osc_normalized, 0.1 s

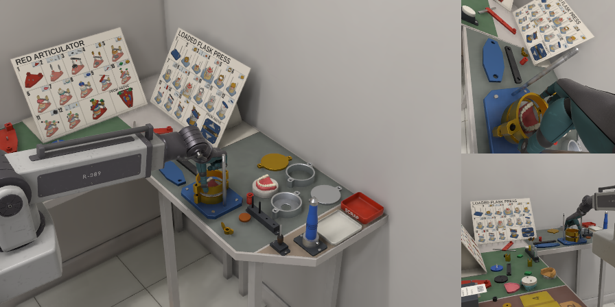R 640 59 916, 9 -10 -99, 76 64 1, 54, tips 16 -4 122, 16 97 121, 7 33 70, -8 28 65, -17 31 56. Base. Camera -122 -1188 2029, 45 68 -57, 83 -56 -1

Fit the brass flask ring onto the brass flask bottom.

[0.000, 0.003, -0.017, 0.000, 0.000, 0.000, 0.17, 0.000, 0.000, 0.000, 0.000, 0.000, 0.000, 0.000, 0.000, 0.000, 0.000, 0.000, 0.000, 0.000, 0.000, 0.000, 0.000, 0.000, 0.000]
